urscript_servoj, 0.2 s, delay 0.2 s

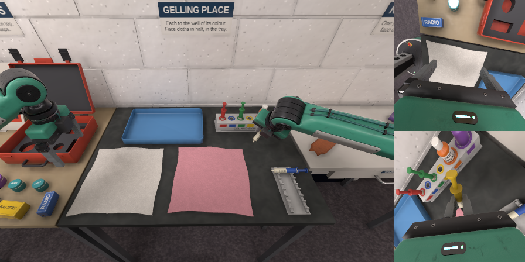R joints 77 54 -84 115 51 -75 -79, 627 -249 908, 54 -2 -84, -50 -81 -30, 16. L joints 54 67 -42 115 84 -108 -48, 495 394 966, 0 0 -100, 100 1 0, 110. Torso joints 591. Base. Head 0 44. Camera 137 1 1386, 72 0 -70, 0 -100 0
servoj([1.3368, 0.9380, -1.4663, 2.0133, 0.8848, -1.3068, -1.3706]) # right
rq_move(218) # right
servoj([0.9415, 1.1716, -0.7392, 2.0136, 1.4596, -1.8793, -0.8329]) # left
rq_move(0) # left
set_torso([0.591])
set_base([0.000, 0.000, 0.0000])
set_head([0.0010, 0.7695])

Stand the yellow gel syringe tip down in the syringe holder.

servoj([1.3594, 0.8804, -1.5146, 1.9601, 0.6870, -1.2438, -1.5278]) # right
rq_move(229) # right
set_head([0.0022, 0.7688])
